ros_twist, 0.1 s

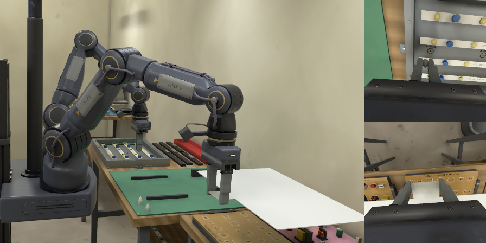R 357 -662 148, 0 0 -100, 0 100 0, 59. L 393 182 68, 0 0 -100, 2 100 0, 11. Base. Camera -70 -1522 465, 35 92 -15, 94 -35 6

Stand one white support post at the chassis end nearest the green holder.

right_twist: {linear: {x: 0.000, y: 0.000, z: 0.000}, angular: {x: 0.00, y: 0.00, z: 0.00}}
right_gripper: {position: 0.050}
left_twist: {linear: {x: -0.020, y: 0.041, z: -0.009}, angular: {x: 0.00, y: 0.00, z: 0.00}}
left_gripper: {position: 0.000}
cmd_vel: {linear: {x: 0.000, y: 0.000}, angular: {z: 0.00}}
